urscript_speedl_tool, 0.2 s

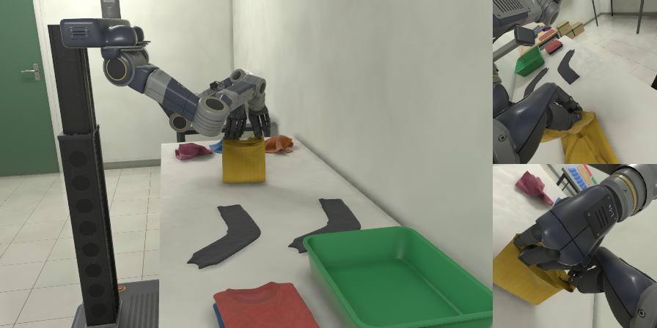R 41 396 1585, 19 98 2, -7 0 100, 0, tips 15 43 124, 22 55 127, 5 53 126, -13 46 122, -28 49 109. L -75 397 1578, -20 98 -2, -6 0 100, 0, tips 16 -42 124, 23 -54 127, 5 -50 125, -13 -47 122, -28 -49 109. Base. Camera 1377, 0 31 95, 100 1 0

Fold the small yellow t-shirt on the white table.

speedl(in_tool([0.008, 0.161, 0.050, 0.04, -0.11, 0.03]), a=5) # right
rq_move(255) # right
set_thumb([0.000, 0.000, 0.000]) # right
set_index([0.000, 0.000, 0.000]) # right
set_middle([0.000, 0.000, 0.000]) # right
set_ring([0.000, 0.000, 0.000]) # right
set_little([0.000, 0.000, 0.000]) # right
speedl(in_tool([-0.013, 0.166, 0.046, -0.01, 0.13, 0.03]), a=5) # left
rq_move(255) # left
set_thumb([0.000, 0.000, 0.000]) # left
set_index([0.000, 0.000, 0.000]) # left
set_middle([0.000, 0.000, 0.000]) # left
set_ring([0.000, 0.000, 0.000]) # left
set_little([0.000, 0.000, 0.000]) # left
set_base([0.000, 0.000, 0.00])
